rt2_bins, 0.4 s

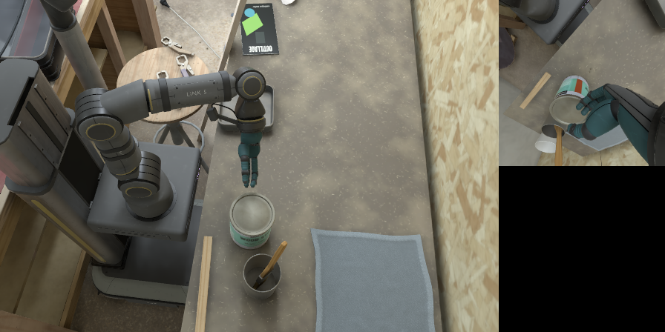R 341 -44 178, 6 -97 -23, 19 24 -95, 28, tips 12 19 104, 18 60 105, 3 59 105. Camera 365 -435 1015, -2 46 -89, 99 11 3

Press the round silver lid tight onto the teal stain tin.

0 134 115 132 192 99 71 167 128 128 128 128 128 128 128 128 128
